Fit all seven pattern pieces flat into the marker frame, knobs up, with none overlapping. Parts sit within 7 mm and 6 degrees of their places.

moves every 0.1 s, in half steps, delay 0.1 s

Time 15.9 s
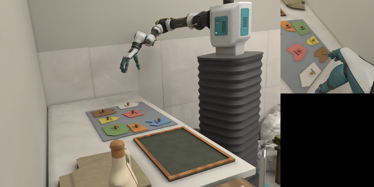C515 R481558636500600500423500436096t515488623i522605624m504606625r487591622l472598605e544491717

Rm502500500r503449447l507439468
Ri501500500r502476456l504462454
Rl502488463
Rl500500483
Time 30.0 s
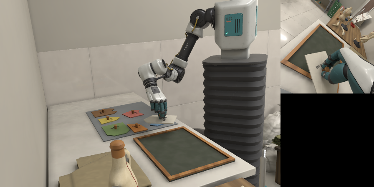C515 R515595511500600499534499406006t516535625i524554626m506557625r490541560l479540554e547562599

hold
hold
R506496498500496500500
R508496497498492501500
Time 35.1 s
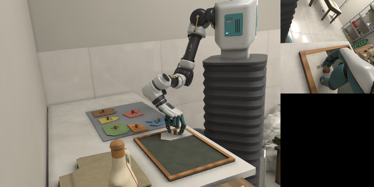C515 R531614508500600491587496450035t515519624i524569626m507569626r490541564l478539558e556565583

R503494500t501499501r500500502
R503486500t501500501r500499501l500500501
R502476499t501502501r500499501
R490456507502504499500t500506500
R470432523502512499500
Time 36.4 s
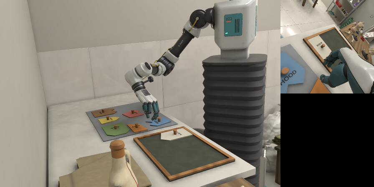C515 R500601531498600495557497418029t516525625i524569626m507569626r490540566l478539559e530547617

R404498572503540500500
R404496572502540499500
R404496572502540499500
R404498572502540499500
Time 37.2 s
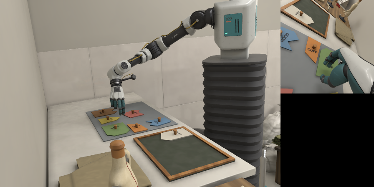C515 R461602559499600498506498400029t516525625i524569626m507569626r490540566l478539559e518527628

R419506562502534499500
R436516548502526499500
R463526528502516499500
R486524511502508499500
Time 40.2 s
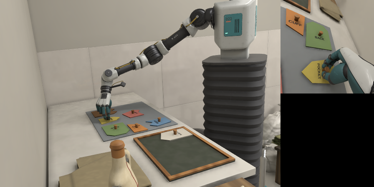C515 R444613572500600500483500402007t515535624i524556625m507558625r491541561l479540555e518534613

R504486502
R504474499
R505458496
R512436486
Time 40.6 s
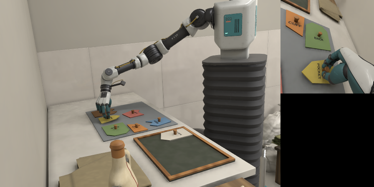C515 R444610572500600500483500402007t515535624i524556625m507558625r491541561l479540555e517532617

R524424469
R543438440499500498500
R557462417
R565484400
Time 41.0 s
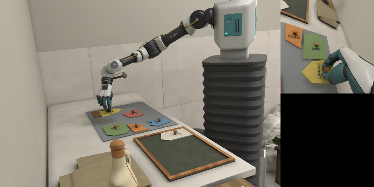C515 R450599562500600500483500402007t515535624i524556625m507558625r491541561l479540555e518527626

R567494396
R566496398
R566496398
R566496398
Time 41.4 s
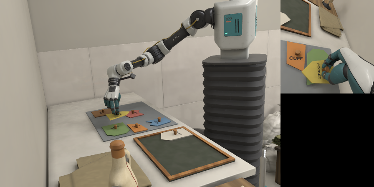C515 R463598542501600500483500402007t515535624i524556625m507558625r491541561l479540555e523538621

R566498398
R564498399
R564498399
R564496399
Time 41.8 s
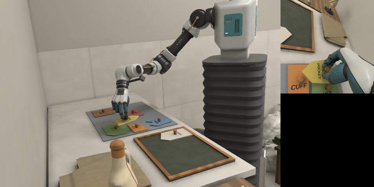C515 R476598522501600499482500402007t515535624i524556625m507558625r491541561l479540555e531551605

R567496396
R567496399
R565498400499498498500
R565498400t501505499m499496499
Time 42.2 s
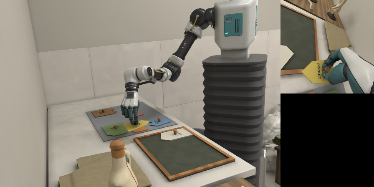C515 R488598502501600499483499401007t515535624i524556625m507558625r491541561l479540555e542559586

R565496400
R567496399
R566496398
R565496400
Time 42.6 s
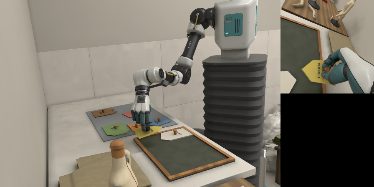C515 R501599482502600499483499401007t516535624i524556625m506558626r491541561l479540555e553559566

R565498400
R565506403
R561518409
R545536433
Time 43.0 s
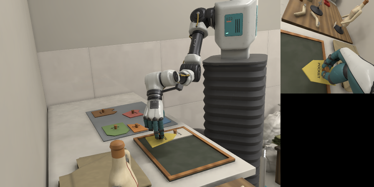C515 R513600463502600499483500401007t516535624i524556625m506557626r491541561l479540555e562553550

R528550461
R512546486t499506498m500496498
R503532498497500500500r499501499l500500499
R503512500
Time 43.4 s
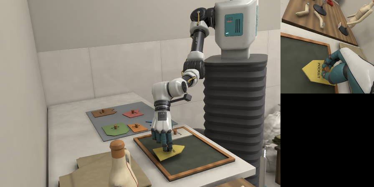C515 R516609457502600499484499401006t516535624i524556625m506557626r490541561l479540555e563550546

hold
hold
hold
R501498502
hold
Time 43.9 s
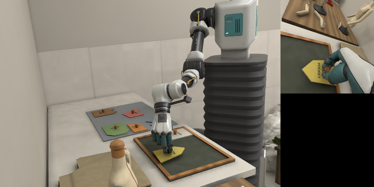C515 R517610457502600498483499401006t515535624i524556625m506557626r490542560l478540554e563550546

R501498502500496503500
R503496500499488506500
R503498500498486507500
R503500500499490506500
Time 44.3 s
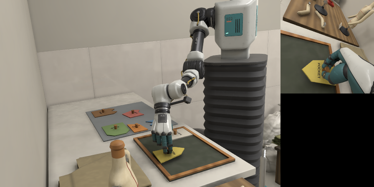C515 R516610457500600498488498401006t515535624i524556625m506557626r490542560l478540554e563550546

R503504500500494503500
R503506500
R501506502
R501506502
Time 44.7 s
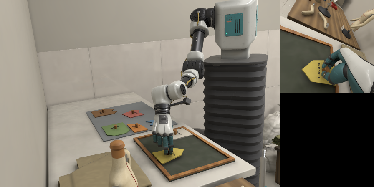C515 R516612457498600498492497400006t515535624i524556625m506557626r490542560l478540554e563550546

R500504500
R499500498
R499500498500500503500
R501500502498500504500
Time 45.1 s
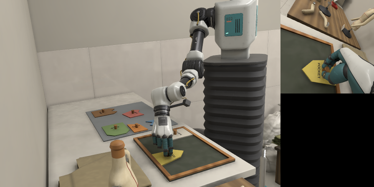C515 R516613457499600498492497400006t515535624i524556625m506557625r490542560l478540554e562549545

R503502500498500507500
R501502502498500507500
R501502502498500507500t499505499m500497499
hold
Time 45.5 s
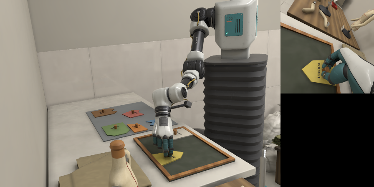C515 R516614457495600496492496400006t516535624i524555625m506557625r490542560l478540554e563551546

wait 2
Rt499503499i499499500m500499499
Rt500500499i499500500m500501500
Rt500498500i500502500m500502500
Rt500496500i501504500m500504500
Rt500489500i501513500m500511500r500500502l500500501
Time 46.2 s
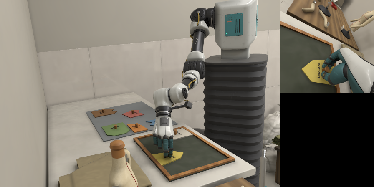C515 R516614457494600496492495400010t516533624i524558625m506559625r490542560l478540554e564551546

Rt499487500i500513500l500499502
Rt499487500i499509500l501498503
Rt499490500i499502500r500500502l501499503
Rr500500502
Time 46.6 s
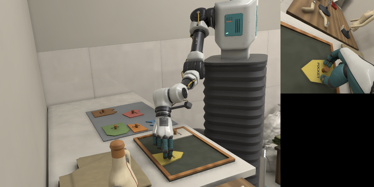C515 R515614457494600496492495400032t515522624i524569625m506569625r490541562l479538557e564551546

Rr500500502
R504496502t500498501r500500502l500500501
R503494500t500499501l500500501
R503486500t500500501r500499501l500500501
R503474500t500501501r500499501
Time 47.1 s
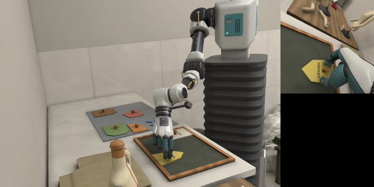C515 R516614457494600496492495400035t515519624i524569625m506569625r490541565l479539559e564551547

R498454511502504499500t500505500
R490432533500508497500
R477434563500514497500t500504500
R468456590502520499500
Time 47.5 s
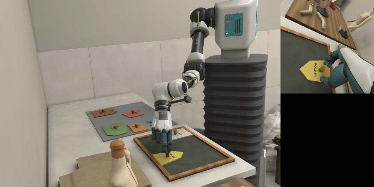C515 R514604461494600496489495401031t515523625i524569625m506569625r490540566l478539559e565556552

R462482606503524498500
R459494614503526498500
R459498614500526497500
R460498613500526497500
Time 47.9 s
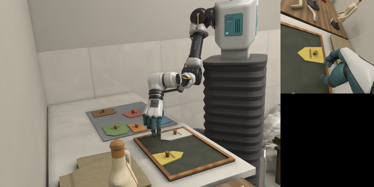C515 R506601482495600498473497404029t515524625i524569625m506569625r490540566l478539559e562564570

R460496613500524497500
R459496614502524499500
R460496613502526499500
R459498611503526498500
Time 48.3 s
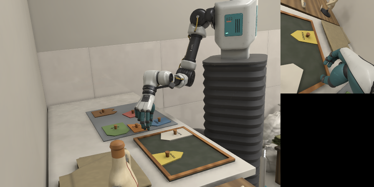C515 R498601504497600499457497410029t515524625i524569625m506569625r490540566l478539559e556566592

R459498611502526496500
R459498611500524497500
R464504602500522497500
R472516582500518497500
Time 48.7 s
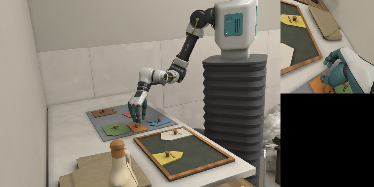C515 R489601526499600500442499419029t515524625i524569625m506569625r490540566l478539559e547560615

R481524554500514497500
R491526527
R498518507
hold
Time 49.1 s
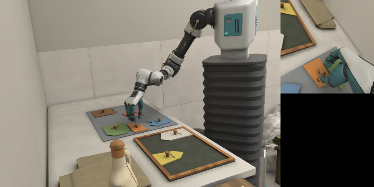C515 R486606536500600500435500424029t515524625i524569625m506569625r490540566l478539559e545557622

hold
R502498499
hold
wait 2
R500498497
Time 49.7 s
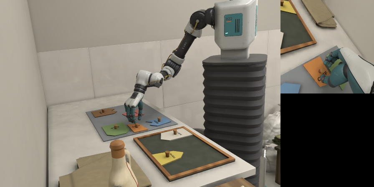C515 R486607536500600500436500424029t515524625i524569625m506569625r490540566l478539559e546558622

hold
hold
R502498499
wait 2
R500506497t500506500i500495500m500495500
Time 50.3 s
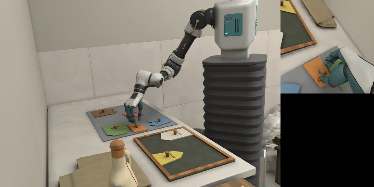C515 R486607536500600500436500424029t515524625i524569625m506569625r490540566l478539559e546558621

R502516496
R502524496t500506500i500495500m500495500
R500524497t500506500i500495500m500495500
R502520499t500506500i500495500m500495500
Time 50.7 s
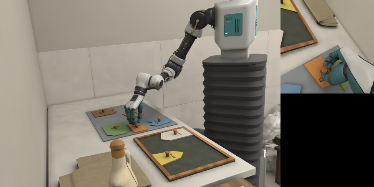C515 R485611535500600500436500424017t515531625i524563626m506563625r490540566l478539559e548560619

R502514499t500506500i500495500m500495500
Rt500501500i500494500m500499500
R502500499i500494500
Rt500504498i500499499m500498499
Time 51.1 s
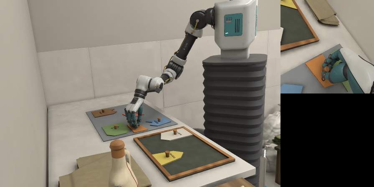C515 R485613535500600500436500424010t515534625i524557626m506560626r490540566l478539559e549560618

Rt501509498i499499499m500497499r500500498l501501499
Rr500500497l501501498
Rt501506498l501500497
Rt500504499m500497499r500500497l500500498
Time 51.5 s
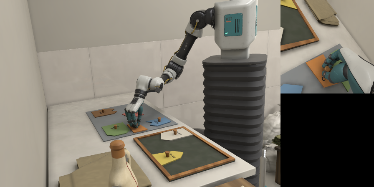C515 R486613535500600500436500424007t515537625i524558626m506560626r490540563l479539557e549560618

Rr500501498l500500498
Rr500501498
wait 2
R502494499
R502488499
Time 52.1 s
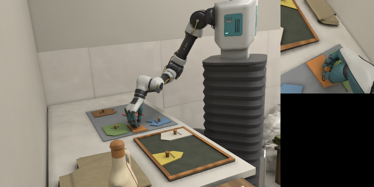C515 R486613535500600500436500424007t515536625i524558626m506560626r490541561l479540555e549560618

R502470499500502500500
R504452495501506502500
R506438485501518502500
R512436473500530500500
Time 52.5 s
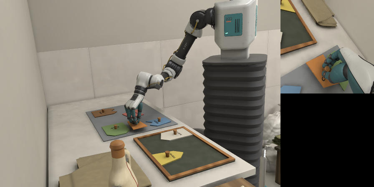C515 R486606534499600500432500427007t515536625i524558626m506560626r490541561l479539555e547559619

R516450465502538499500
R518468461502542499500
R518484461500544500500
R517490462501542502500
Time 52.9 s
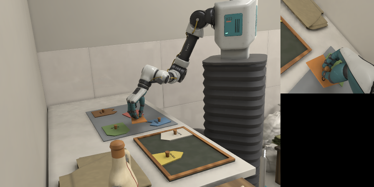C515 R489599527500600500414500448007t515536625i524558626m506560626r490541561l479539555e555566605

R515494464503542500500
R517496462502542499500
R518498464500542500500
R518498464501542502500
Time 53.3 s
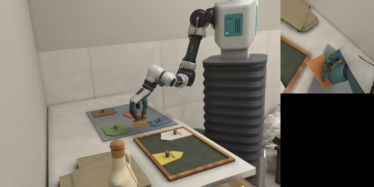C515 R492599520501600501403501475007t515536625i524558626m506560626r490541561l479539555e563568588

R516498465503542500500
R515498464502542499500
R516498465500542500500
R518496464500542500500
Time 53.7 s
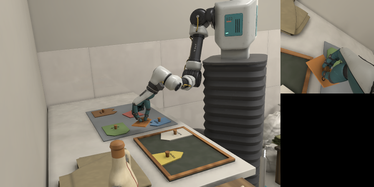C515 R495599513501600501400501504007t515536625i524558626m506560626r490541561l479539555e568567574

R518496464502542499500
R516496465503542500500
R516500465501542502500
R516504465500542500500
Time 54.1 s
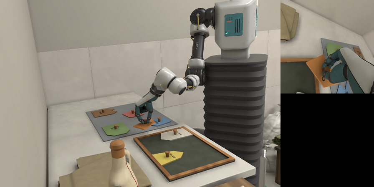C515 R498599506502600502405501532007t515536625i524558626m506560626r490541561l479539555e569562561

R517510467500542500500m500496498l500501499
R516518468500540500500
R514532472500534500500
R512542479499524498500
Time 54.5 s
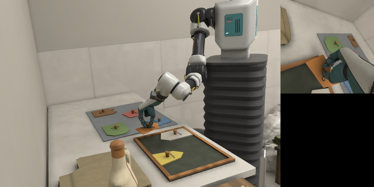C515 R500603499502600501417501556007t515536625i524558626m507559625r490541561l478540555e567555550

R507540490499514498500
R506530498
hold
R502502503
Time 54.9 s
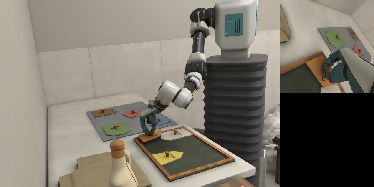C515 R501610498503600501421502561007t515536625i524558626m507559625r490541561l478540555e566553548

hold
hold
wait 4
R502498503499500498500
R502502503498500497500
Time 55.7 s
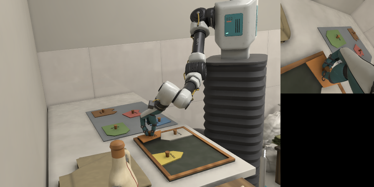C515 R501610498503600500421502561007t515536625i524558626m507559625r490541561l478540555e566553548

R501506502
R503508500
R503506500
R503504500
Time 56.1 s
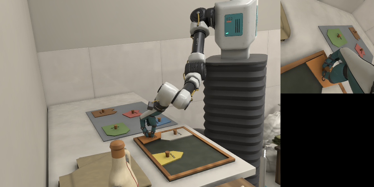C515 R501612498504600500421504561007t515536625i524558626m507559625r490541561l478540555e566553548

R498500501
R495498504
R497500502501500504500
R501504502503500508500
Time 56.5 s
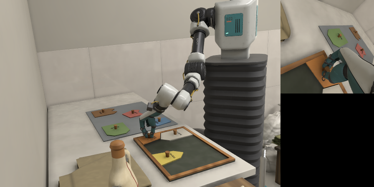C515 R500613499504600500421503561007t515536625i524557625m507559625r490541561l478540555e565553548

R504504499506500508500
R503502500505500506500
R503500500
hold
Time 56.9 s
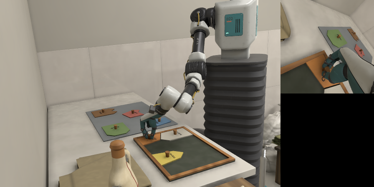C515 R500614498500600503421498561007t515536625i523557625m507559625r490541561l478540555e566552547

hold
Rt500503500m500499500
Rt499500500i500500501m500500501
Rt500498500i500502500m500502500
Rt500496500i500505500m500504500
Rt500489499i500511499m500511499r500500501l500500501
Rt500488499m500509500r500499503l500500502
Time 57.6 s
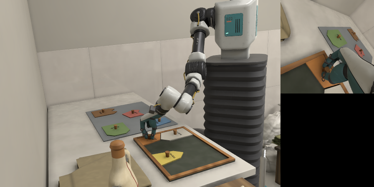C515 R500614499500600503421498561017t515531625i524562625m507564625r490541561l478540555e566552547

Rt500490499m500505500
Rt500497499r500499503l500500502
Rt500501500r500500502
Rt500503500r500500502l500500502
hold
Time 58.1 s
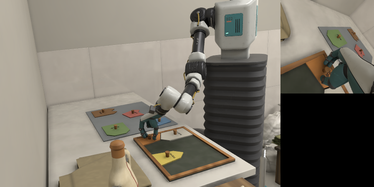C515 R500614499500600503421498561029t515524624i524569625m507569625r490540565l478540558e566552547

R503492500r500500501
R501486502l501499501
R501476502
R495458514
R484432532500502500500
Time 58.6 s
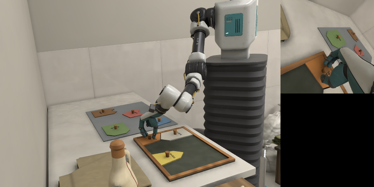C515 R500611499500600502421498561029t515525624i524569625m507569625r490540566l479539559e566553548

R468432557500504500500
R452454579
R442482596500504500500
R439494601500506500500
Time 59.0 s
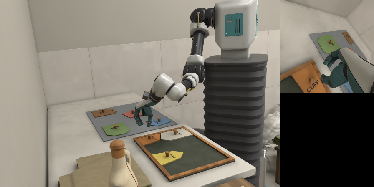C515 R493601511500600502422498563029t515525624i524569625m507569625r490540566l479539559e562558559

R439496601500506500500
R439496601500506500500
R440496600500506500500
R440494600500506500500
